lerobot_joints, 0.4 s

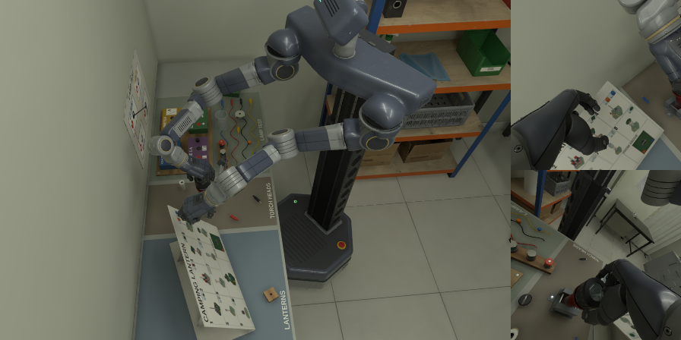R joints 32 68 -74 55 96 -106 -114, 488 -190 190, 0 0 -100, -75 66 0, 42, tips 15 8 124, 15 86 125, 7 44 74, -10 41 66, -21 39 59. L joints -45 69 58 70 -29 -85 -46, 614 -7 298, 0 0 -100, -79 61 0, 50, tips 15 -14 124, 24 -79 125, 6 -80 126, -10 -40 66, -21 -39 59. Torso joints 691. Base. Camera 871 578 1379, -38 -45 -81, -77 64 0
{"right_j1.pos": 31.9, "right_j2.pos": 67.6, "right_j3.pos": -73.9, "right_j4.pos": 55.0, "right_j5.pos": 95.9, "right_j6.pos": -106.2, "right_j7.pos": -114.2, "right_grip.pos": 44, "right_thumb_x.pos": 14.9, "right_thumb_y.pos": 7.6, "right_thumb_z.pos": 124.5, "right_index_x.pos": 15.3, "right_index_y.pos": 86.0, "right_index_z.pos": 125.4, "right_middle_x.pos": 6.6, "right_middle_y.pos": 44.0, "right_middle_z.pos": 74.5, "right_ring_x.pos": -9.7, "right_ring_y.pos": 40.5, "right_ring_z.pos": 65.6, "right_little_x.pos": -21.3, "right_little_y.pos": 39.1, "right_little_z.pos": 59.3, "left_j1.pos": -45.4, "left_j2.pos": 68.9, "left_j3.pos": 57.7, "left_j4.pos": 69.6, "left_j5.pos": -29.5, "left_j6.pos": -84.8, "left_j7.pos": -46.4, "left_grip.pos": 53, "left_thumb_x.pos": 15.4, "left_thumb_y.pos": -14.0, "left_thumb_z.pos": 124.2, "left_index_x.pos": 23.9, "left_index_y.pos": -79.1, "left_index_z.pos": 125.5, "left_middle_x.pos": 6.0, "left_middle_y.pos": -79.6, "left_middle_z.pos": 125.5, "left_ring_x.pos": -9.6, "left_ring_y.pos": -39.9, "left_ring_z.pos": 66.1, "left_little_x.pos": -21.2, "left_little_y.pos": -39.1, "left_little_z.pos": 59.2, "t1.pos": 691.4, "forward.pos": 0.0, "left.pos": 0.0, "turn_left.pos": 0.0}

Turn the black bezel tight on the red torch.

{"right_j1.pos": 31.9, "right_j2.pos": 67.6, "right_j3.pos": -73.9, "right_j4.pos": 54.9, "right_j5.pos": 95.9, "right_j6.pos": -106.1, "right_j7.pos": -114.1, "right_grip.pos": 37, "right_thumb_x.pos": 15.0, "right_thumb_y.pos": 12.9, "right_thumb_z.pos": 124.5, "right_index_x.pos": 15.3, "right_index_y.pos": 82.5, "right_index_z.pos": 125.4, "right_middle_x.pos": 6.6, "right_middle_y.pos": 44.0, "right_middle_z.pos": 74.6, "right_ring_x.pos": -9.7, "right_ring_y.pos": 40.6, "right_ring_z.pos": 65.5, "right_little_x.pos": -21.0, "right_little_y.pos": 39.1, "right_little_z.pos": 59.4, "left_j1.pos": -45.3, "left_j2.pos": 69.0, "left_j3.pos": 57.7, "left_j4.pos": 69.6, "left_j5.pos": -29.5, "left_j6.pos": -84.8, "left_j7.pos": -46.4, "left_grip.pos": 52, "left_thumb_x.pos": 15.5, "left_thumb_y.pos": -14.1, "left_thumb_z.pos": 124.2, "left_index_x.pos": 23.9, "left_index_y.pos": -79.2, "left_index_z.pos": 125.5, "left_middle_x.pos": 5.9, "left_middle_y.pos": -79.7, "left_middle_z.pos": 125.5, "left_ring_x.pos": -9.7, "left_ring_y.pos": -39.8, "left_ring_z.pos": 66.1, "left_little_x.pos": -21.5, "left_little_y.pos": -39.6, "left_little_z.pos": 58.8, "t1.pos": 691.3, "forward.pos": 0.0, "left.pos": 0.0, "turn_left.pos": 0.0}
